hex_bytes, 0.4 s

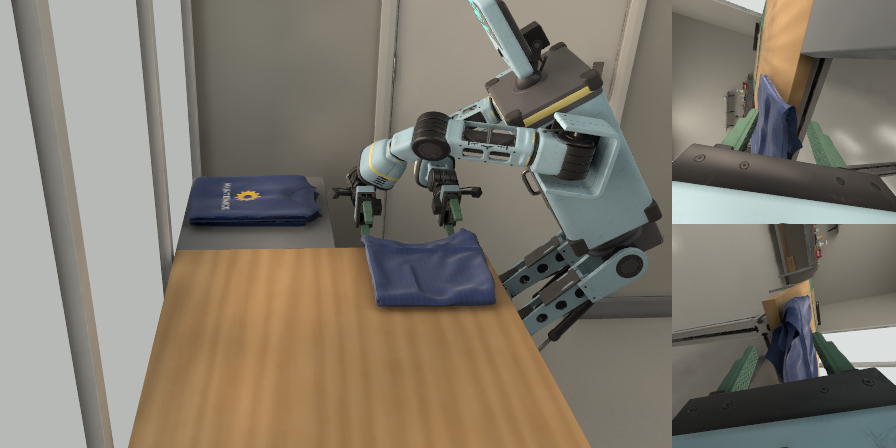R 341 857 1685, 7 26 -96, 1 -97 -26, 77. L 108 855 1661, 6 25 -97, -1 97 25, 68. Base. Camera 874, 1 45 89, 100 -3 0

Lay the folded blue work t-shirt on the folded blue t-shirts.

7F97F58DA7FC7F380553B80C7D1956800800800712800800800
